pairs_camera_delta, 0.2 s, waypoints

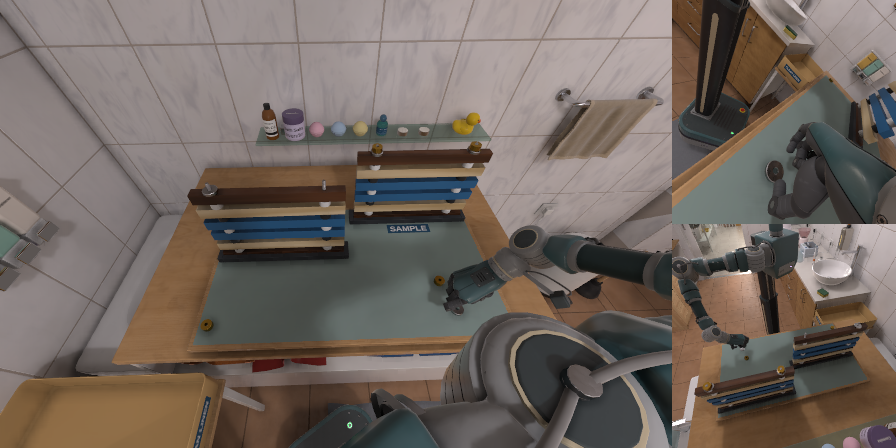R 316 206 645, 1 64 77, -96 23 -17, 26, tips 16 18 106, 16 75 108, 6 44 75, -10 40 66, -21 39 59. Base. Head -32 50. Camera 1518, 0 -65 -76

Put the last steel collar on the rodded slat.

position x=-1 y=+10 z=+12 grip=+1 thumb thumb_x=+0 thumb_y=+0 thumb_z=+0 index index_x=+0 index_y=+1 index_z=+0 middle middle_x=+0 middle_y=+0 middle_z=+0 ring ring_x=+0 ring_y=+0 ring_z=+0 little little_x=+0 little_y=+0 little_z=+0
